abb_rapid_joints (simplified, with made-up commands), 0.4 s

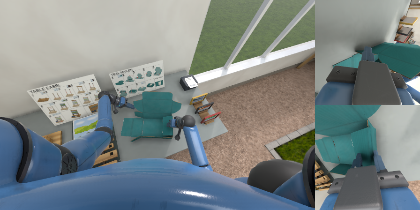R joints -15 -11 109 15 -79 11, 409 -71 78, 24 33 -91, 10 -95 -31, 36. L joints 21 21 59 45 -95 -24, 537 224 79, 6 -73 -68, -4 -68 73, 0. Torso joints 777. Base. Camera 97 5 887, 50 3 -86, 7 -100 0
T_ROB_R: MoveAbsJ [-14.7,-11.4,108.8,15.0,-78.8,10.9], v10, fine, tool0;
T_ROB_R: g_MoveTo 36.5;
T_ROB_L: MoveAbsJ [21.3,21.4,59.5,45.2,-95.5,-23.7], v10, fine, tool0;
T_ROB_L: g_MoveTo 0.0;
Set_torso [777.5];
Set_base [0.0,0.0,0.0];

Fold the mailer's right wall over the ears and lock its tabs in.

T_ROB_R: MoveAbsJ [-14.7,-11.3,108.4,15.1,-78.5,10.8], v10, fine, tool0;
T_ROB_R: g_MoveTo 35.6;
T_ROB_L: MoveAbsJ [19.2,22.7,47.2,52.3,-92.0,-27.4], v150, fine, tool0;
Set_base [0.3,0.0,0.0];
